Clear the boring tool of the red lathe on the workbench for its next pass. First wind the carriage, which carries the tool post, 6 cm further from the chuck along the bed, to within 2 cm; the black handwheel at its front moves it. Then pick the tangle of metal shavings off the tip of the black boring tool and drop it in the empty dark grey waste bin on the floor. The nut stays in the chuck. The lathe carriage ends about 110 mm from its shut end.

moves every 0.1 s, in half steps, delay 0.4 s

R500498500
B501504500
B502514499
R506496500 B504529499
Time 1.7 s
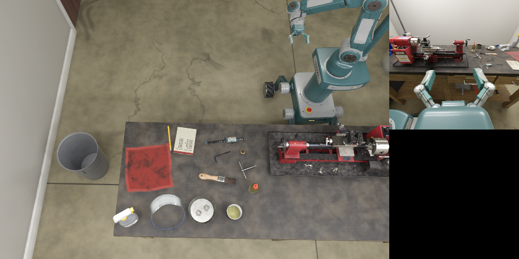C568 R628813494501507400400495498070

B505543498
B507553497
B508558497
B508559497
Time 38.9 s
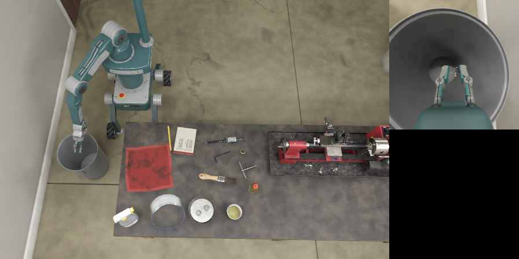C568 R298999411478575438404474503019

hold
R500494502500500500530
R503480508
R505460516500502496500
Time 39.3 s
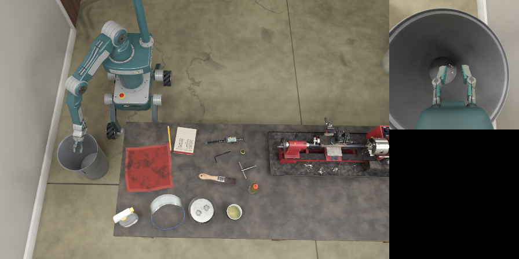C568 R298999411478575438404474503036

R509440521500502494500
R512428527498502494500
R510424529498502494500
R510428527498502494500
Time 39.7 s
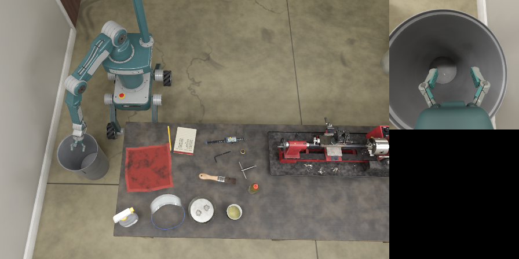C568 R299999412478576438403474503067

R507442520498502496500
R505462514498502496500
R503480508
hold
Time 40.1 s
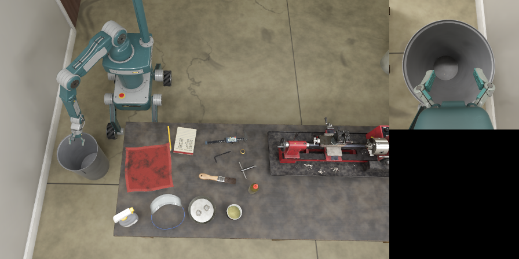C568 R301984418480576438402479505070

hold
hold
hold
hold
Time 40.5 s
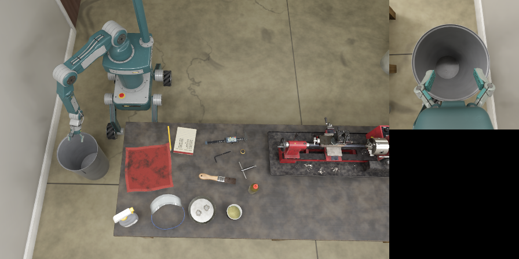C568 R302977420481575437402481506070

hold
hold
hold
hold
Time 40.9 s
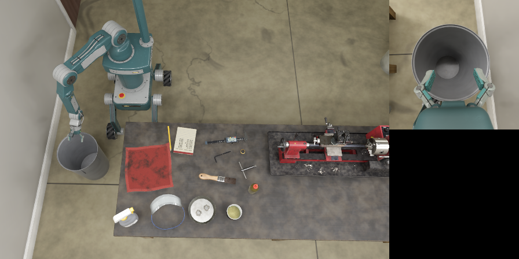C568 R302977420481575437402481506070

hold
hold
hold
hold
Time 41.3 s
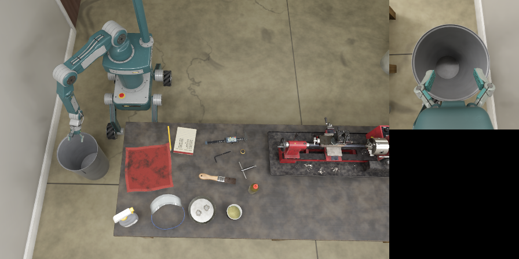C568 R302977420481575437402481506070

done
